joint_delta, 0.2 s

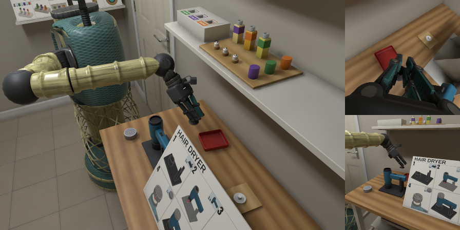R joints 109 22 83 100 -106 -67 -119, 823 123 1027, 58 23 -78, 37 -93 0, 13. Torso joints 507. Camera 1395 -347 1643, -65 41 -64, 56 83 -4

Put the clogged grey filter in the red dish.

R473466487465474532499488 T499
